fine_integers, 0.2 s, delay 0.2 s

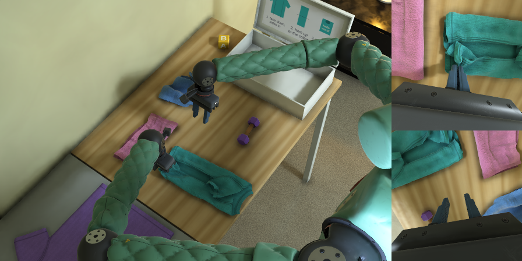R 799 -153 116, -1 17 -99, 100 3 0, 37. L 787 64 44, 0 -18 -98, -100 -3 1, 2. Base. Camera 0 697 1670, 41 -41 -81, -75 -66 -4
79938,-15262,11596,-20979,-21633,-1792,3675,78734,6356,4365,21595,-20922,1856,223,0,0,0

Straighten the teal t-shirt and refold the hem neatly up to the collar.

79954,-15334,11563,-20977,-21631,-1804,3675,78798,4494,3203,21582,-20958,1867,0,-1,4,4
